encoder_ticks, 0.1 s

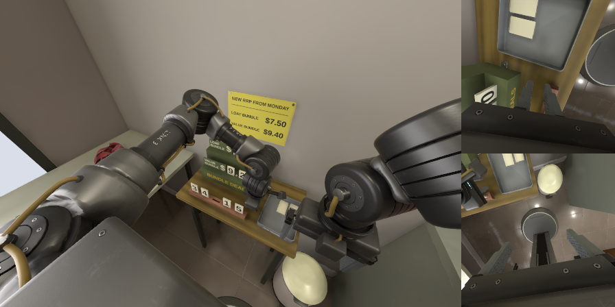R joints 119 6 -87 135 -72 24 -136, 313 -50 312, 0 0 -100, 0 -100 0, 110. L joints 95 15 -115 114 -68 -20 99, 487 125 102, 26 1 -97, -97 -2 -26, 22. Torso joints 791. Base. Camera 124 42 676, 66 38 -65, 50 -87 0
3403,2120,1057,3588,1224,2323,495,110,3131,2221,735,3350,1269,1821,3169,22,791,0,0,2048

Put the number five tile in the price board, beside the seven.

3403,2120,1056,3587,1224,2323,495,110,3148,2297,752,3364,1267,1941,3117,22,791,0,0,2048
